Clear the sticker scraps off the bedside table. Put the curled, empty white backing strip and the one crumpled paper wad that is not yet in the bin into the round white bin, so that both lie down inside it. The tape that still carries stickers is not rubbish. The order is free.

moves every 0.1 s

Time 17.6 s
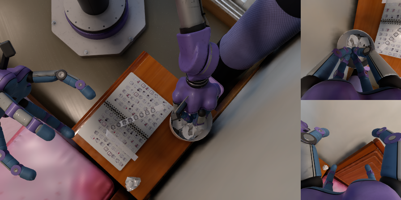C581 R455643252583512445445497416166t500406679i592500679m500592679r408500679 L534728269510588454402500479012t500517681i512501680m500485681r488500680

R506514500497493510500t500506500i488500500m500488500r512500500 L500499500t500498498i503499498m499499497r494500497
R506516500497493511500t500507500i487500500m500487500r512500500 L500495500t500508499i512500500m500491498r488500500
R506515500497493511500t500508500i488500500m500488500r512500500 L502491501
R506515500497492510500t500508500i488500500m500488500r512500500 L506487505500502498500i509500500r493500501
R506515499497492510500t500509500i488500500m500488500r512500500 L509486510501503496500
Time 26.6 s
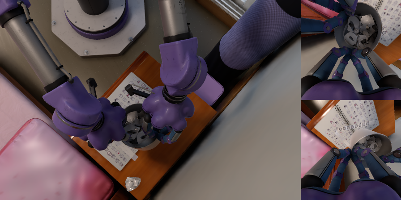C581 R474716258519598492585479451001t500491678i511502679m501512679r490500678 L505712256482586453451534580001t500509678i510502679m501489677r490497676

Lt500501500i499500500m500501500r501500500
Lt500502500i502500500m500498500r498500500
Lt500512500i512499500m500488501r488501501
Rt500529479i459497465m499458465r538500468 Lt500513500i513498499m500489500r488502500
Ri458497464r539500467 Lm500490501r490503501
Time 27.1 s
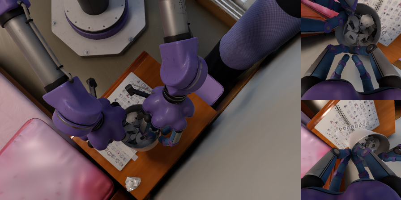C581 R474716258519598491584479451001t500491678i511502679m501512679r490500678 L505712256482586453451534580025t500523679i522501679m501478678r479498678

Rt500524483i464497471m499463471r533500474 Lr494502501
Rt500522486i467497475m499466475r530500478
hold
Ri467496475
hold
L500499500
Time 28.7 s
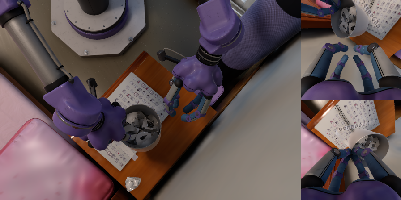C581 R474716258519598491584479451002t500490679i511502679m501512679r489500678 L522708274471572437448543574031t500525679i526500679m501475679r475500679

L509502510
L504500503
hold
hold
Ri466495474r530501478
R500500499499500500500
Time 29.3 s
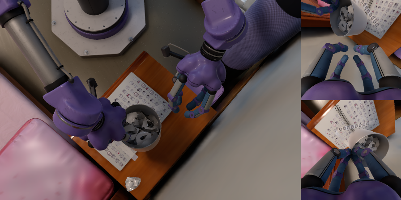C581 R474716258519598491584479451002t500490679i511502679m501512679r489500678 L523708275470571436448544573031t500525679i526500679m501475679r475500679

R499499495497500499500
R498499491495499498500
R497498486492498498500
R497498484490498498500t500524484i464495472m500464472r532501476
R497498483489498498500
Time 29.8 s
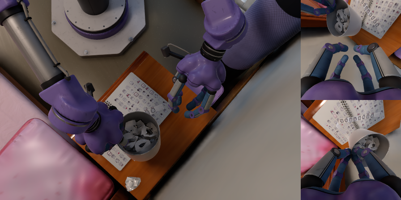C581 R473716252521596482585472455002t500491679i511502679m501512679r489500678 L523708275470571436448544573031t500525679i526500679m501475679r475500679

R496498482488497497500t500526482i460495468m499460468r535501472
R495499482487497497500t500529479i457495463m499457463r539501468
R495499482486498497500t500530478i455495461m499455461r540501466
R495499483486498497500
R495500484485498497500
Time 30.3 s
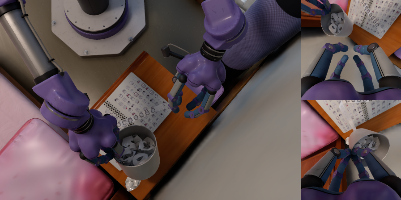C581 R471715241528587460585458468001t500491678i511502679m501511679r490500678 L523708275470571436448544573031t500525679i526500679m501475679r475500679

R494500484485498497500
R495500486485498497500
R495500487485498498500
R496502490485498498500
R497501490485498498500
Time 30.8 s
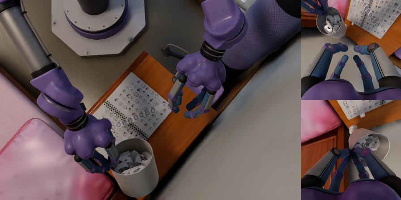C581 R468715233533573439584449484001t500491678i511502679m501511679r490500678 L523708275470571436448544573031t500525679i526500679m501475679r475500679

R497501493485498498500
R497499495486497499500
R498500497487497500500
R499500499488497501500
R500501501490497502500
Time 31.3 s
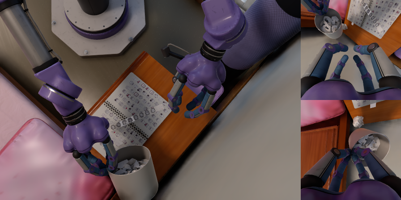C581 R468714230536557426585447501001t500491678i511502679m501511679r490500678 L523708275470571436448544573031t500525679i526500679m501475679r475500679

R501500500493498502500
R501499499495498503500
R502498498495498504500
R501499499495498504500
R502499498495498504500
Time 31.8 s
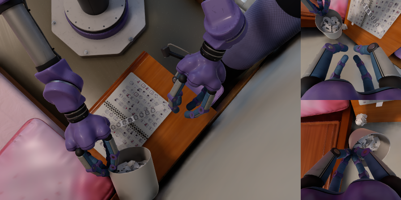C581 R468714230536553423588453508001t500491678i511502679m501511679r490500678 L523708275470571436448544573031t500525679i526500679m501475679r475500679

R501499499495497504500
R501499499494497504500
R501498499494497504500
R501498499494497504500
R501498499494496505500
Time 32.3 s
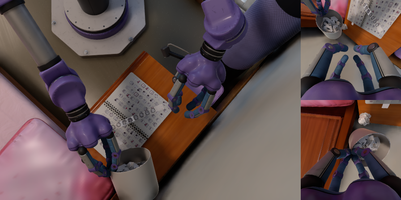C581 R469713229536548420591462518001t500491678i511502679m501511679r490500678 L523708275470571436448544573031t500525679i526500679m501475679r475500679

R501497499493495506500
R502496499492493507500
R503496500491492509500
R503494499491491511500t501530478i455494460
R504493499491491512500
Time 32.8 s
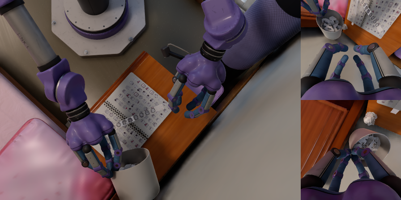C581 R470711228539543419592481535001t500491678i511502679m501511679r490500678 L523708275470571436448544573031t500525679i526500679m501475679r475500679

R505494498491491512500
R506494498492491513500
R506493498493492513500
R506494498493492512500
R506494498493493511500
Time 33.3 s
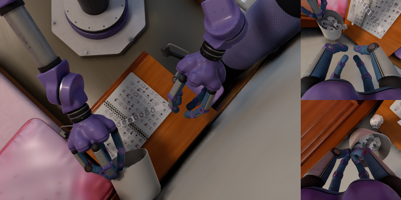C581 R473708227542541419587508549001t500491679i511501679m501511679r490500678 L523708275470571436448544573031t500525679i526500679m501475679r475500679

R506495498495494510500
R507496499496496509500
R505497498498497506500
hold
hold
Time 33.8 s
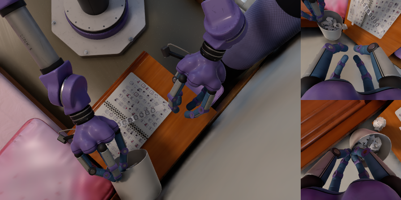C581 R476707227542542420582520554001t500491679i511501679m501511679r490500678 L523708275470571436448544573031t500525679i526500679m501475679r475500679

hold
hold
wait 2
R500501502498499503500
R500502502496498506500
R500503503495497508500
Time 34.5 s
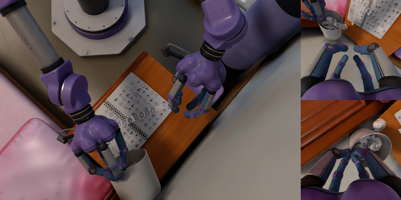C581 R475707227542542419580524554001t500491679i511501679m501511679r490500678 L523708275470571436448544573031t500525679i526500679m501475679r475500679

R501502502495496509500
R501503503495496509500
R502503502496496508500
R503504500499497506500
R504504498501498504500
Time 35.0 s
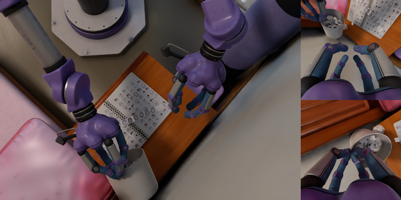C581 R476709228541542419572539557001t500491679i511501679m501511679r490500678 L523708275470571436448544573031t500525679i526500679m501475679r475500679

R503503497502499503500
R501502497503499502500
R500502498503500500500
R498502499502501498500
R496502501502503495500
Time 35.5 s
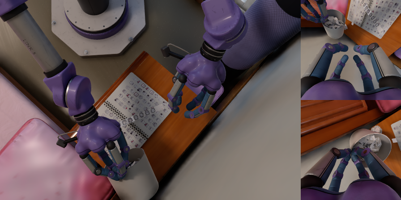C581 R477711227541546421571539559001t500491679i511501679m501511679r490500678 L523708275470571436448544573031t500525679i526500679m501475679r475500679

R494503502503505493500t501530478i455494459m499455460r539501467
R493504503503506491500
R492504504503506491500
R491503504503506490500t501530478
R491503504503506490500t501530478
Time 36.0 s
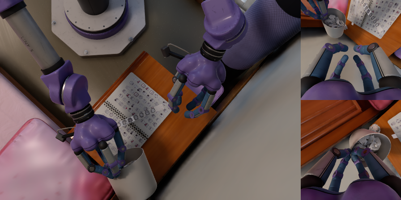C581 R473712228540545420581524553001t500491679i511501679m501511679r490500678 L523708275470571436448544573031t500525679i526500679m501475679r475500679

R492504504504506491500t501530478
R492504504504506491500t501528480i457494463m499458464r537502471
R493503503504505491500t501523485i463493471m499464472r530502478
R493503503504505492500t501522486i464493472m499465473r529502479
R495502502503504494500t501523485i463493471m499464472r530502478
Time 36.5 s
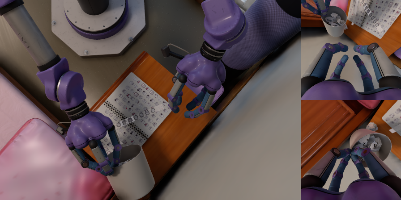C581 R469714230539544419589506546002t500490679i511501679m501511679r489500678 L523708275470571436448544573031t500525679i526500679m501475679r475500679

R496502502502503496500t501522486i465493473m498465474r528502480
Rt501522486
Rt501522486
R500500500t501522486
Rt501522486
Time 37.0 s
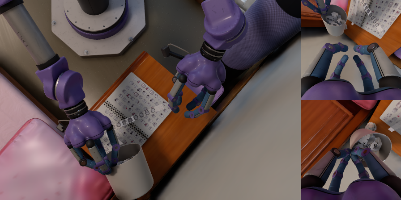C581 R468715231538544419590502544002t500490679i511501679m501511679r489500678 L523708275470571436448544573031t500525679i526500679m501475679r475500679

Rt501522486
Rt501522486
R502498499500499501500t501522486
R506496498498497503500t501522486
R509493496496496506500t501522486
